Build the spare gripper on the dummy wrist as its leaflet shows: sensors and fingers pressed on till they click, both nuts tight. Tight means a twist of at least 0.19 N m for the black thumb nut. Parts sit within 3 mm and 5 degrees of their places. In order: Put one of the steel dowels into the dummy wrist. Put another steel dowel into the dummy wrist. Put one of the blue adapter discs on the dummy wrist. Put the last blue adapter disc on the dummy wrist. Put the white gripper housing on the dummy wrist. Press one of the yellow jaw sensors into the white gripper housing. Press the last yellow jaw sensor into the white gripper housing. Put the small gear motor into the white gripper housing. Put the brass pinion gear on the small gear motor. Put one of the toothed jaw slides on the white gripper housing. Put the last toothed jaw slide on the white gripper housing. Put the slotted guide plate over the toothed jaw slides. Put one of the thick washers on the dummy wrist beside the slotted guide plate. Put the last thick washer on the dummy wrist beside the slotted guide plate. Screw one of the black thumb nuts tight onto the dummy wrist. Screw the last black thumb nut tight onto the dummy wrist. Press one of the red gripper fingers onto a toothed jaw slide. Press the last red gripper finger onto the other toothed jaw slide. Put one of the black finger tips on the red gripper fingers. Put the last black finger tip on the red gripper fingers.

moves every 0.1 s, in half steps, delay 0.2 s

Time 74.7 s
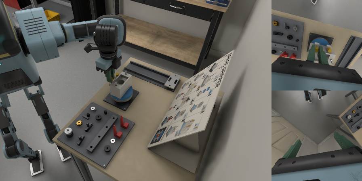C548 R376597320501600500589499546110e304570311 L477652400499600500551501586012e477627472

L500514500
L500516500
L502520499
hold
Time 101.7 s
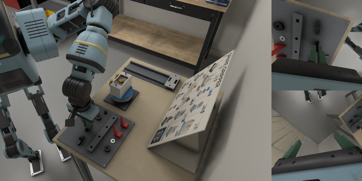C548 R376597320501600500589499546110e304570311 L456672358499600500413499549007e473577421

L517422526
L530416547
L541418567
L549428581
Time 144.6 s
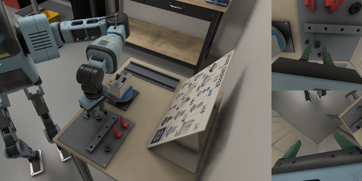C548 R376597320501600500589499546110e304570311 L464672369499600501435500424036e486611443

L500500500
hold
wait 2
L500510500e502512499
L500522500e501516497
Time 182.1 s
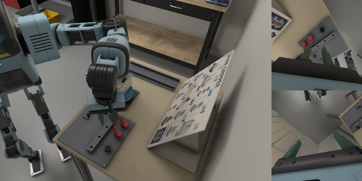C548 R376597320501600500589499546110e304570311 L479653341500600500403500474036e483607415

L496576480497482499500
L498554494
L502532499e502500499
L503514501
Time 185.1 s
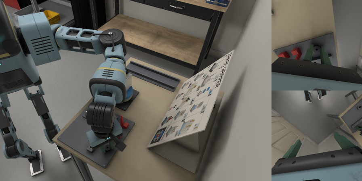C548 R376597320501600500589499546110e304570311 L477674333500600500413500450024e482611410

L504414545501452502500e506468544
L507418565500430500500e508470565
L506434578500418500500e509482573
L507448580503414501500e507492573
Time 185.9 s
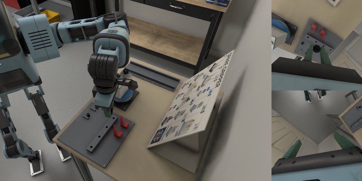C548 R376597320501600500589499546110e304570311 L480647359499600500494500400024e485604436

L507480580503412501500
L507480580503412501500
L509482579502412499500
L509484579502416499500
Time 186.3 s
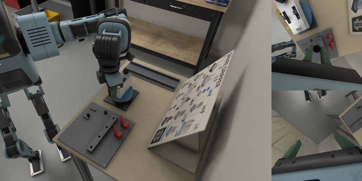C548 R376597320501600500589499546110e304570311 L481642376499600499556500417024e484608451

L508492569500426500500
L505500553500440500500
L504512530501464502500
L501518510
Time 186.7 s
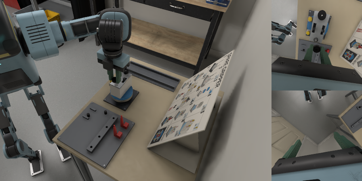C548 R376597320501600500589499546110e304570311 L483640391500600499591500458024e481614463

L501514502502498499500
hold
L500500500500500500500
hold
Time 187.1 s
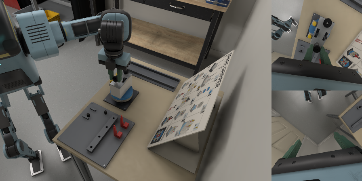C548 R376597320501600500589499546110e304570311 L483643392499600500593501464024e481616465

hold
L500502500
L500506500
L500512500
L500514500
L500510500
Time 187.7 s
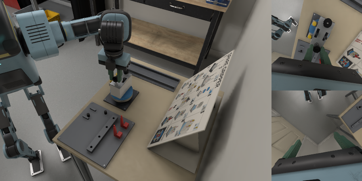C548 R376597320501600500589499546110e304570311 L483644392499600500593501464024e481616465

hold
hold
hold
L498504501
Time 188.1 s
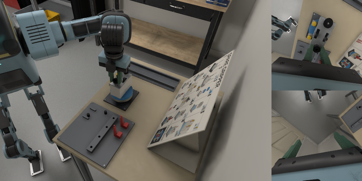C548 R376597320501600500589499546110e304570311 L483646392499600500593501464024e480616466

L498508501
L500510500
L500508500
hold
hold
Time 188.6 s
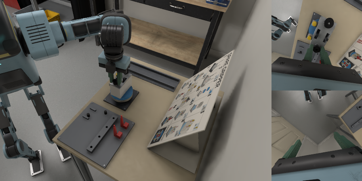C548 R376597320501600500589499546110e304570311 L483647392499600500593501464024e480617466

hold
L500504500498550501500
L500504500498600501500
L500504500500620500500
L500504500500620500500
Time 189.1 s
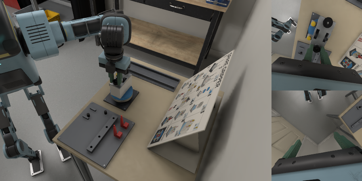C548 R376597320501600500589499546110e304570311 L483647392499600499582500442024e480617466

L500504500499620498500
L500504500499620498500
L500504500500622500500
L500504500500622500500
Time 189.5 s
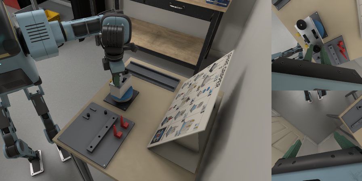C548 R376597320501600500589499546110e304570311 L483647392499600499508499400024e480617466

L500504500498620501500
L500504500498620501500
L500504500499620498500
L500504500499622498500
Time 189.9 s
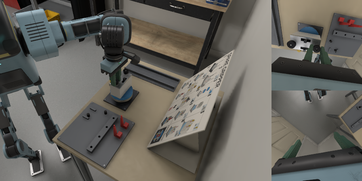C548 R376597320501600500589499546110e304570311 L483647392499600499428498431024e480617466

L501504502500622500500
L501504502500620500500
L501504502500620500500
L501504502500620500500
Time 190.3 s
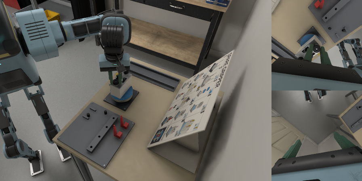C548 R376597320501600500589499546110e304570311 L483647392499600499401499512024e480617466

L500504500500620500500
L500504500500620500500
L501504502500622500500
L501504502497622499500
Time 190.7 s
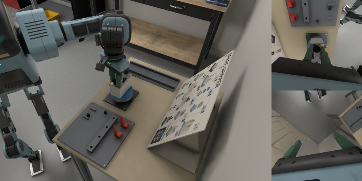C548 R376597320501600500589499546110e304570311 L483647392499600500446500584024e480617466

L501504502497620499500
L500504500500620500500
L500504500500622500500
L500504500500620500500
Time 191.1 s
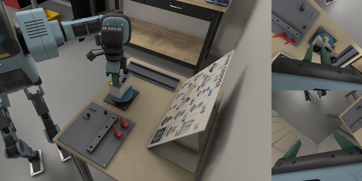C548 R376597320501600500589499546110e304570311 L483647392499600499531501595024e480617466

L500504500499620498500
L500504500500614500500
L500504500500572500500
L500504500500526500500
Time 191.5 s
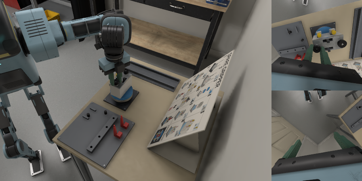C548 R376597320501600500589499546110e304570311 L483647392499600499593501537024e480617466

L500504500500506500500
hold
hold
L500504500500450500510
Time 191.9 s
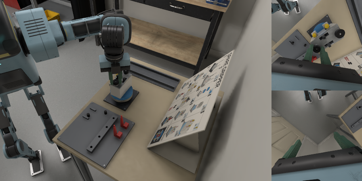C548 R376597320501600500589499546110e304570311 L483647392499600499599501516024e480617466

L500504500500400500509
L500502500501380502500
L500500500501380502500
L500500500501382502500
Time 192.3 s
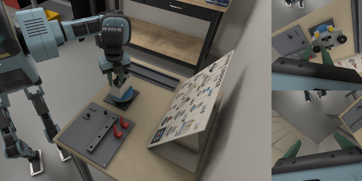C548 R376597320501600500589499546110e304570311 L483648392499600499581501559033e480617466

L500500500500382500500
L500500500503380501500
L500500500503380501500
L500500500500380500500
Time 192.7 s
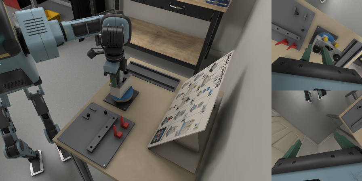C548 R376597320501600500589499546110e304570311 L483648392499600499506501600033e480617466

L500500500500380500500
L500500500501380502500
L500500500501380502500
L500500500500380500500
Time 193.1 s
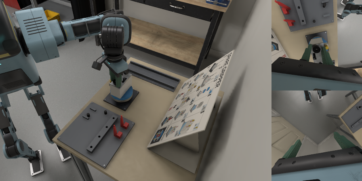C548 R376597320501600500589499546110e304570311 L483648392498600499426499568033e480617466

L500500500500380500500
L500500500501380502500
L500500500503380501500
L500500500503380501500
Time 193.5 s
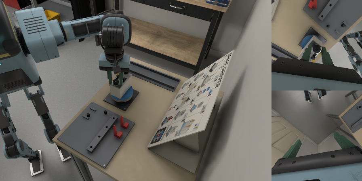C548 R376597320501600500589499546110e304570311 L483648392498600499401498486033e480617466

L500500500500380500500
L500500500500380500500
L500500500501380502500
L500500500503380501500
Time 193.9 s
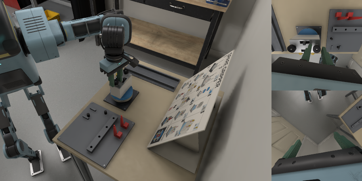C548 R376597320501600500589499546110e304570311 L483648392499600499449498414033e480617466

L500500500503380501500
L500500500502380499500
L500500500500380500500
L500500500500380500500
